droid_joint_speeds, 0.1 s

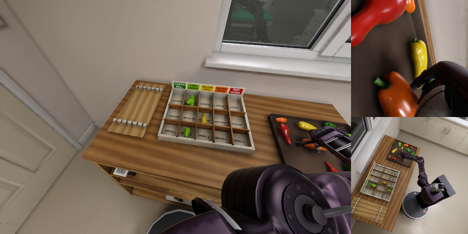R joints 109 126 -131 67 31 -33 30, 7 -765 31, -48 -34 -81, 58 -82 0, 43, tips 13 2 105, 12 77 105, 5 37 62, -9 34 55, -18 33 50. Torso joints 688. Base. Head -34 49. Camera 113 -48 587, 54 -37 -75, -56 -83 0

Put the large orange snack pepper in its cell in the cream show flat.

[0.00, 0.00, 0.00, 0.00, 0.00, 0.00, 0.00, 0.48, 0.000, 0.019, 0.000, 0.000, -0.026, 0.000, 0.000, 0.000, 0.000, 0.000, 0.000, 0.000, 0.000, 0.000, 0.000, 0.000, 0.000, 0.000, 0.00, 0.00, 0.00]
